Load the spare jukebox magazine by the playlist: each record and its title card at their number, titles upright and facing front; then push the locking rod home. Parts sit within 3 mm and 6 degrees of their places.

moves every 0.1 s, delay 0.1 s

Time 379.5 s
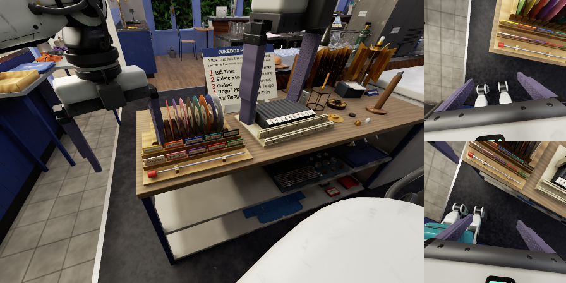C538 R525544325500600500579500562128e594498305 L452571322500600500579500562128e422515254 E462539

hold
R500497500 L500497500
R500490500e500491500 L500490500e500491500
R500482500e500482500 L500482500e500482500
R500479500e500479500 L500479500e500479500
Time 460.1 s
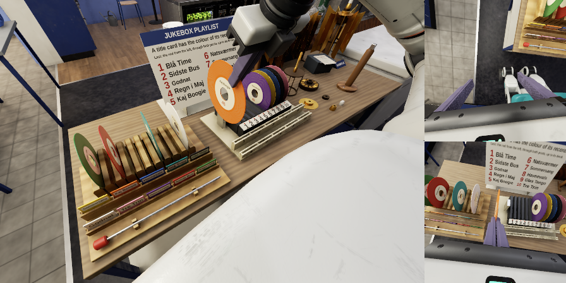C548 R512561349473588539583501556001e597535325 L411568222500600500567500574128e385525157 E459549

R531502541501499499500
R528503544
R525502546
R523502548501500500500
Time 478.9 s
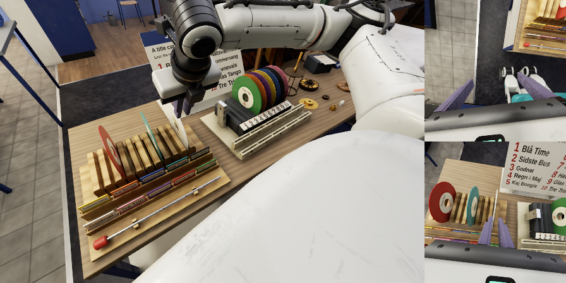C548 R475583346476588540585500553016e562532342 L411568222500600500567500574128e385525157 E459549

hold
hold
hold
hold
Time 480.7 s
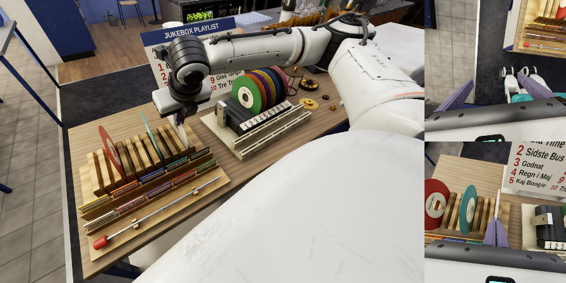C548 R470597352475588540585500553001e560538343 L411568222500600500567500574128e385525157 E459549

R500491500
R500481500e500489499
R500470500
R501463500
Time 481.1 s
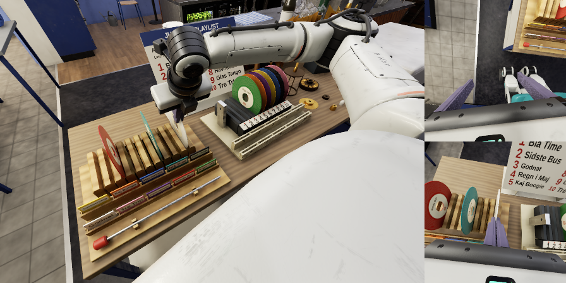C548 R470594352475588540585500553001e560535343 L411568222500600500567500574128e385526157 E459549

R505463500
R511467500
R524476501500499500500
R537484502
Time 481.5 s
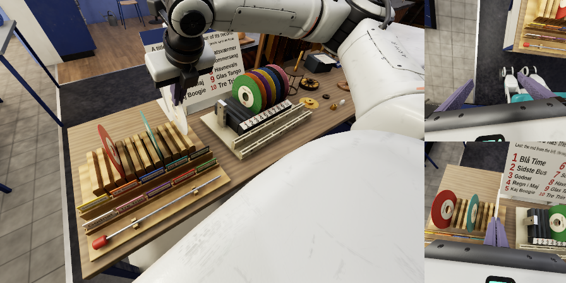C548 R472578352475588540585500553001e562529342 L411567222500600500567500574128e385525157 E459549

R545489502e546504486
R548493501500499500500e549505480
R549495502
R549495503
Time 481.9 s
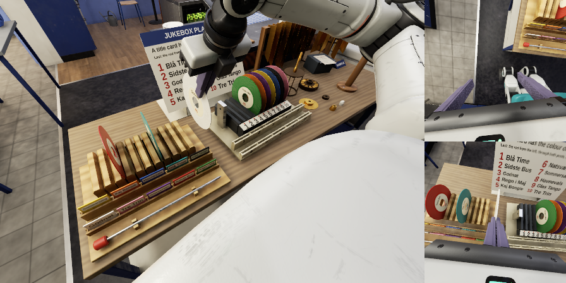C548 R491571352474588540584500555001e581531335 L411568222500600500567500574128e385525157 E459549

R546493508500499499500
R541493513
R536494519
R531494526500500500500
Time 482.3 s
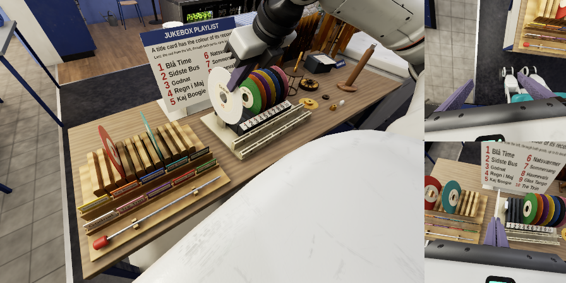C548 R512568356473588539583500556001e599537323 L411568222500600500567500574128e385525157 E459549

R526495533500499500500
R521495538
R517495543
R514497544500500499500
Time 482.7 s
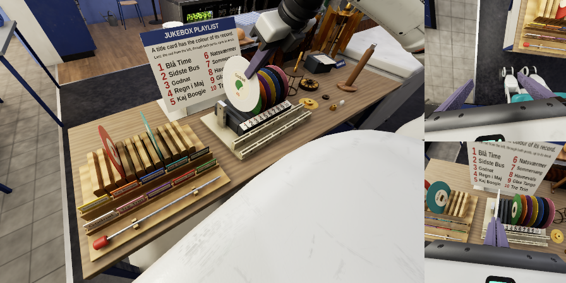C548 R523566370473588539582501557001e604539318 L411568222500600500567500574128e385525157 E459549

R511503539
R508509532501500500500
R506514523
R504518516
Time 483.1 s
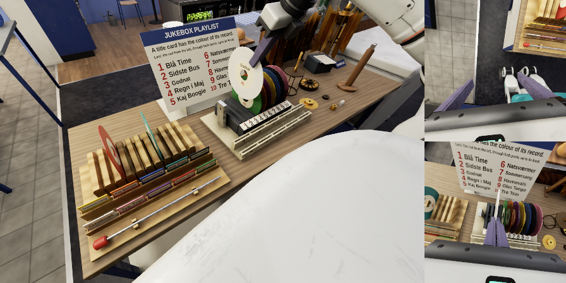C548 R529567387473589538582501558001e602538320 L411568222500600500567500574128e385525157 E459549

R502522510501500500500
R501524506
R501523503
R501518501
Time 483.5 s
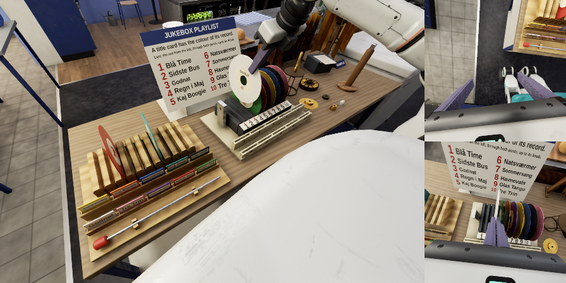C548 R530577392473588538582500558001e603539319 L411568222500600500567500574128e385525157 E459549

R500509500
hold
hold
R500500500
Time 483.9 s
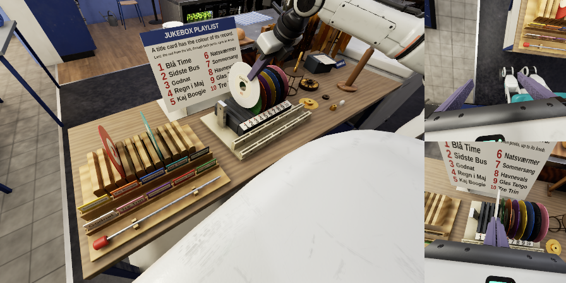C548 R530582392473588539582500558001e604540318 L411568222500600500567500574128e385525157 E459549

R500501500
R500506500
R500511500
R500517500
R500521499
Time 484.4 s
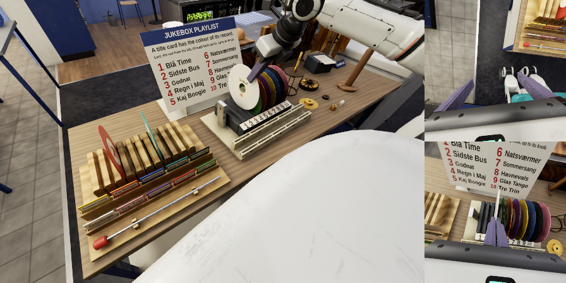C548 R530584393473588538582500558001e604540318 L411568222500600500567500574128e385525157 E459549

R500523499
R500521500
R500516500
R500510500
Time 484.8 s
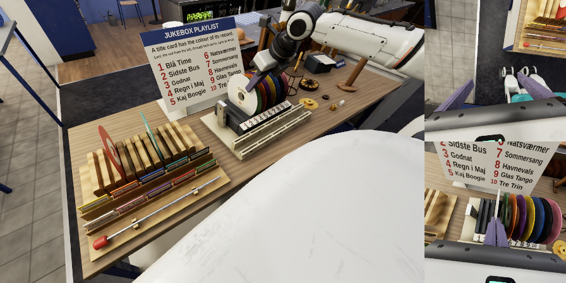C548 R530594392473588539582500558001e605540317 L411568222500600500567500574128e385525157 E459549

R500504500
hold
hold
R500501500500500500512
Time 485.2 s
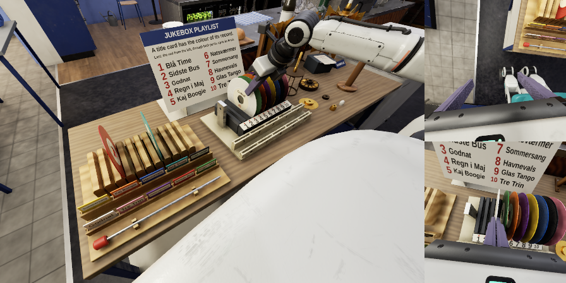C548 R530597392473588539582500558001e605540317 L411568222500600500567500574128e385525157 E459549

hold
hold
hold
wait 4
R501498500
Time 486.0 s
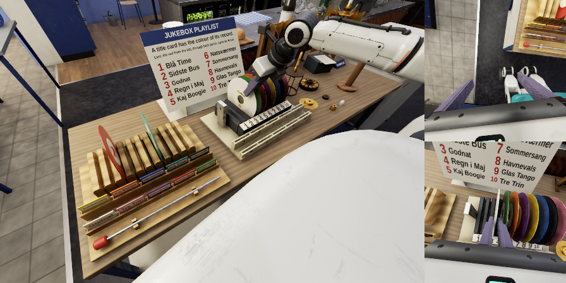C548 R530597392473588539582500558013e605540317 L411568222500600500567500574128e385525157 E459549

R503492497
R505483493
R508473488
R508468484500500499503e506504492 Le500499500
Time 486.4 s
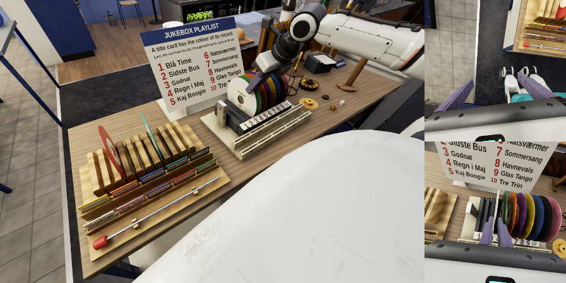C548 R532592390473588539582500558013e606540315 L411568222500600500567500574128e385525157 E459549

R499472481
R487479479
R473490476499500500500
R461497474
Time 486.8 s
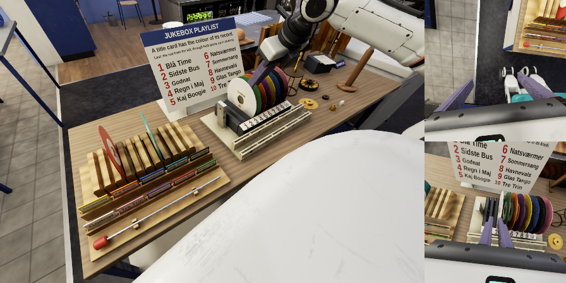C548 R531581383473588539582499557014e607541314 L411568222500600500567500574128e385525157 E459549

R456501472
R456500472500501500500
R457500472
R457501472
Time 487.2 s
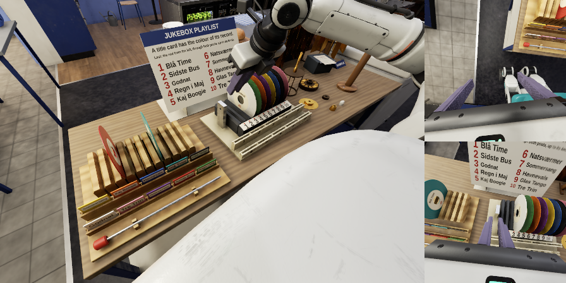C548 R510580369474588539583499556016e600539322 L411568222500600500567500574128e385525157 E459549

R456500472
R456500472499501501500e460490525
R456500471e458488523
R457500472500500500500e454489521
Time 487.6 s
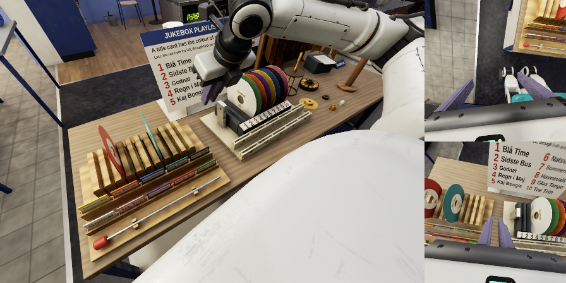C548 R493581358474588539583500556016e584535334 L411568222500600500567500574128e385525157 E459549

R457500472500500500500e450489518
R457500472e448490514
R457500472e447492510
R457500472500501501500e446493506
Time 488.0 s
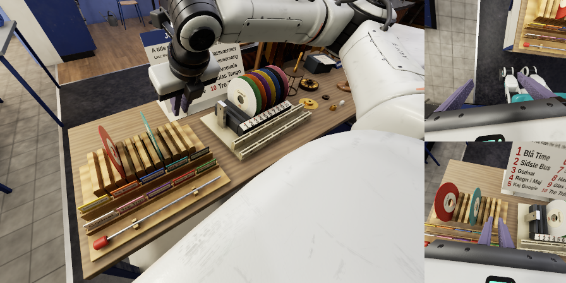C548 R471581343475588540584499555016e562530342 L411568222500600500567500574128e385525157 E459549

R457500472e445492501
R456500472e445492496
R456500472500500500500e447494493
R457500472e449495489
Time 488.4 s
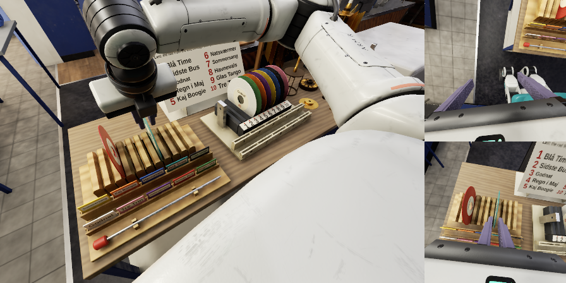C548 R452580331475588540584499554016e537526342 L411568222500600500567500574128e385525157 E459549

R457500472e451496485
R459501475500500501500e456497483
R468507483
R478512493500500501500
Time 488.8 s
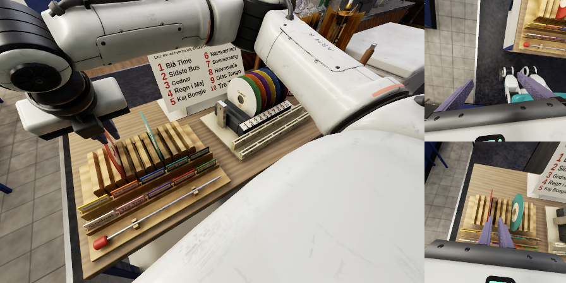C548 R434581319476588540585499553016e514524335 L411568222500600500567500574128e385525157 E459549

R487514501
R492513504
R497508504
hold
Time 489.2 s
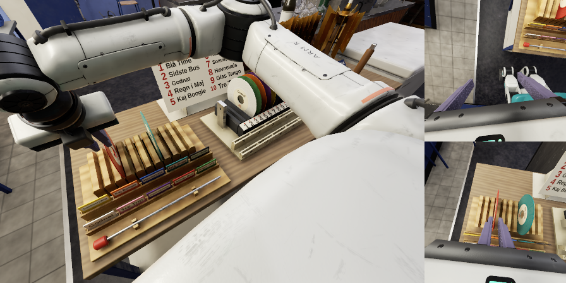C548 R428587319475588540585499553016e508527333 L411568222500600500567500574128e385525157 E459549

R500500500
hold
R500501500
R498506503
R497512506
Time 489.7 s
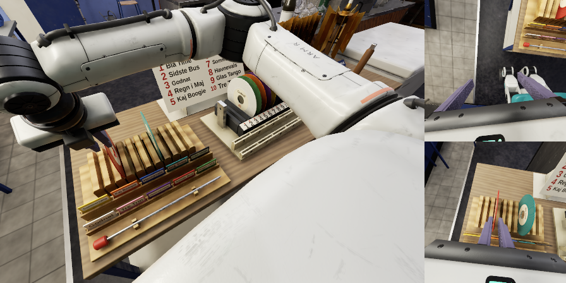C548 R428588319475588540585500553016e508528333 L411568222500600500567500574128e385525157 E459549

R496515507
R495516507
R495515507
R497512506
